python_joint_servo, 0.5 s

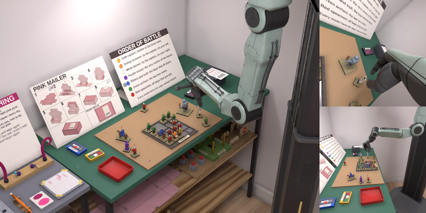R joints 54 1 92 -34 -65 36, 283 -457 102, -21 -8 -97, 4 -100 8, 9, tips 20 37 148, 21 76 150, 8 53 89, -13 48 80. Torso joints 830. Base. Camera 287 1518 1370, 8 -83 -55, -100 -9 -1
arm.servo_j([0.948, 0.020, 1.606, -0.586, -1.138, 0.633])
arm.gripper.move(0.009)
arm.move_thumb(0.020, 0.037, 0.148)
arm.move_index(0.021, 0.076, 0.150)
arm.move_middle(0.008, 0.053, 0.089)
arm.move_ring(-0.013, 0.048, 0.080)
torso.move(0.830)
base.move(0.000, 0.000, 0.000)

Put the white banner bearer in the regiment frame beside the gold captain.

arm.servo_j([0.947, 0.022, 1.564, -0.599, -1.102, 0.662])
arm.move_thumb(0.019, 0.036, 0.148)
arm.move_index(0.020, 0.076, 0.150)
arm.move_middle(0.008, 0.053, 0.090)
